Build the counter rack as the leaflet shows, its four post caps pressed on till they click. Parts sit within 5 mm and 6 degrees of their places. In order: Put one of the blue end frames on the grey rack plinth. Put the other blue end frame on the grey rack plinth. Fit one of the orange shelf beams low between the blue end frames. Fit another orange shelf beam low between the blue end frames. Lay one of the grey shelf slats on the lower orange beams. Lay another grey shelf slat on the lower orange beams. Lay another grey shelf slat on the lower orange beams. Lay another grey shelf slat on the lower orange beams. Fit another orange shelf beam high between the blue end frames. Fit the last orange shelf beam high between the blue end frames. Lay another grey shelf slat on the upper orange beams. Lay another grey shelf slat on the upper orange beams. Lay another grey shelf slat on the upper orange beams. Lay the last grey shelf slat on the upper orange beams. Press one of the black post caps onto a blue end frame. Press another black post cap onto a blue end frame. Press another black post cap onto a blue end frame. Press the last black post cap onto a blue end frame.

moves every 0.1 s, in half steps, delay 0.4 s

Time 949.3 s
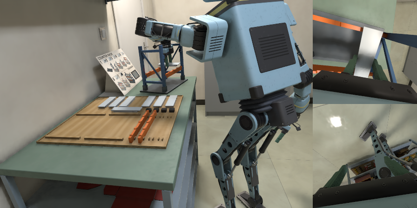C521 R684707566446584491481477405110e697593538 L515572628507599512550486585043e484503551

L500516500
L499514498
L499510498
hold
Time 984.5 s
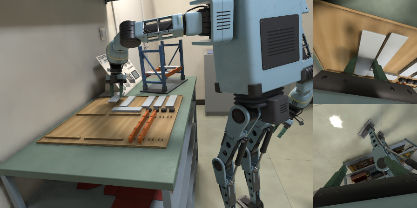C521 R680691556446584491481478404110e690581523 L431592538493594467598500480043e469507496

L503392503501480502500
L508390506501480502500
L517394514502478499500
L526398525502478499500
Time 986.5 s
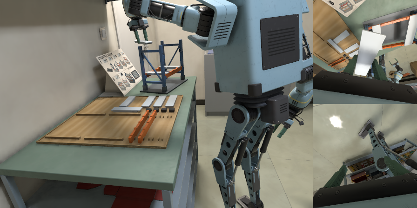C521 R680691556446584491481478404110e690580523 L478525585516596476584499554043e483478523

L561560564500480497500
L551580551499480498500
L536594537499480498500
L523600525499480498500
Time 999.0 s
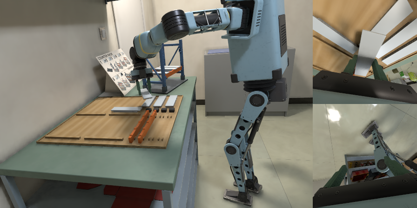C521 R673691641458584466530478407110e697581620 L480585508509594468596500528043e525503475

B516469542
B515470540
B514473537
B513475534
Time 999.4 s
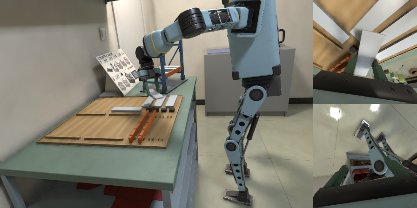C521 R664691661462584461542478412110e691581640 L490585504513594469592500540043e537503477

B511478530
B509481526
B508484521
B506487517
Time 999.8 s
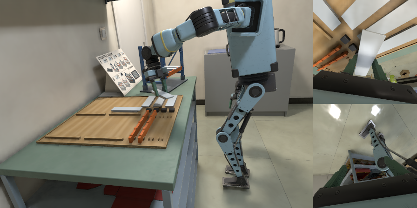C521 R653691680468584456553478419110e681581666 L501585501517594472585500552043e553503481

B505490513
B503494508
B501497504
hold
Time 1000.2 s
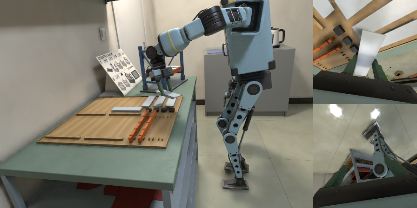C521 R646691690471584454559478422110e676581675 L507585501519594473581500558043e558503483

hold
hold
hold
L500468500500498500500
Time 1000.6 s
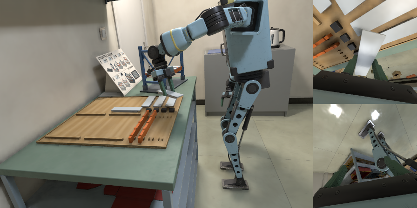C521 R643691693472584453561478424110e674581680 L509585500520594473580500560043e561503485

L500436500500496500500
L501410502500494500500
L503400503500492500500
L504394507500492500500
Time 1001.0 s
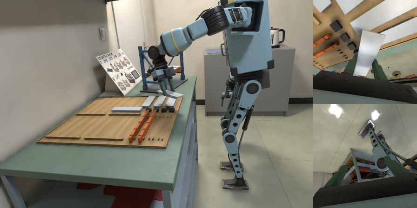C521 R643691693472584453561478424110e674581679 L509584500520594473580500560043e561503485

L507396515499492498500
L513402528499494498500
L520408543499494498500e499466506
L530422561500492497500
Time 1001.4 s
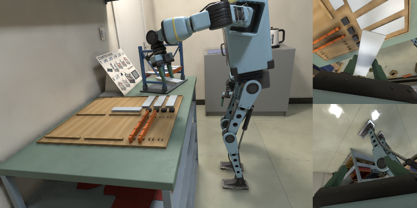C521 R643691693472584453561478424110e674581680 L509564501521595475577500564043e565499482

L536438577502492499500
L541460586499492498500
L543474592499492498500
L544488596502492499500
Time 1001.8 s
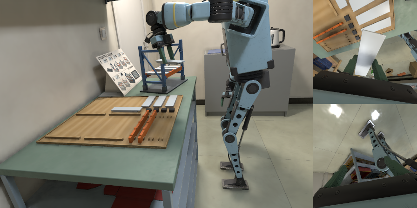C521 R643691693472584453561478424110e674580680 L514542510523594476573500569043e565491483

L542498600502492499500e470482530
L536506603502492499500e462478542
L528512605502492499500e456480553
L518516605500492500500
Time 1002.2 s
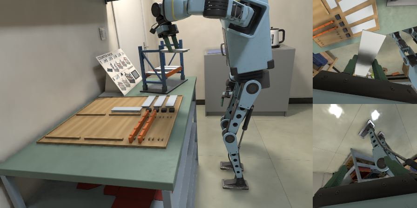C521 R643691693472584453561478424110e674580680 L522535530524594477569500573043e561488487

L508524606500492500500
L492530603502492499500
L478534599502492499500
L465540595502492499500
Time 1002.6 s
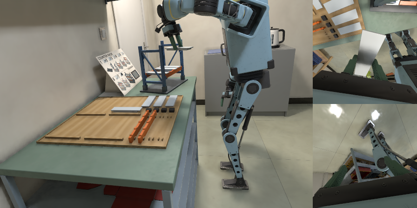C521 R643691693472584453561478424110e674581680 L528537552525594478564500576043e552484498

L454544588501494502500
L446546582501494502500e467518588
L439548577501492502500e471520590
L437550574501492502500
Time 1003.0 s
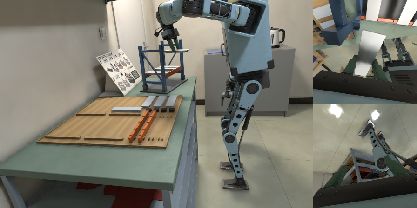C521 R643691693472584453561478424110e674581680 L525543571527594480560500580043e543484511

L438554573501494502500
L438554570501494502500
L445560562501494502500
L464564541500494503500
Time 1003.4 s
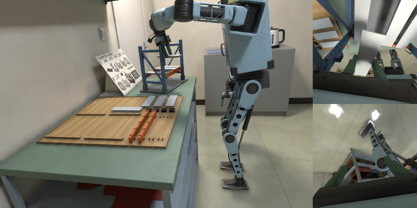C521 R643691693473584453561478424110e674581680 L512554591529594481555499583043e534490536

L483558517
L494536502
L497512500500500500500
hold
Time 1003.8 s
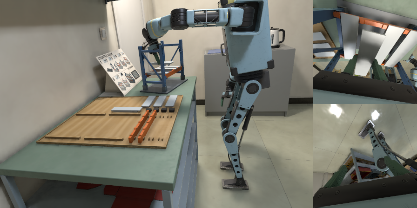C521 R643691693472584453561478424110e674581680 L501567603530594483551499586043e532500554

hold
hold
hold
L502500499
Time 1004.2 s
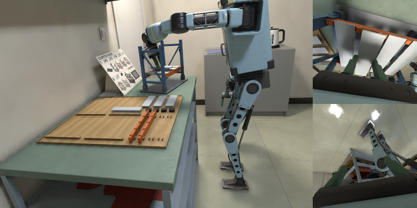C521 R643691693472584453561478424110e674581679 L500571604529594483551500586043e532502556

hold
L499500498
L499500498
hold
hold
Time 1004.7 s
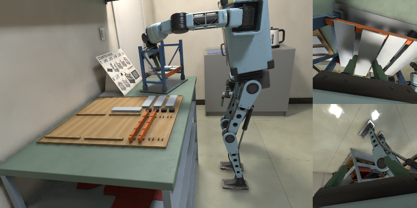C521 R643691693472584453561478424110e674581680 L500571604530594483551500586043e532503556

L502504499
L503508497
L503510497503500500500
L503510497
L502512499
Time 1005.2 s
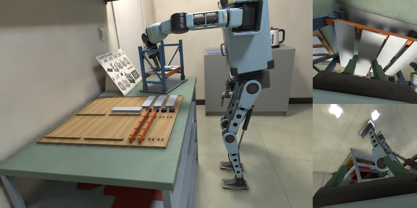C521 R643691693472584453561478424110e674581680 L500571604530594483551500586043e532503556

L500516500
L500516500
L500516500
hold
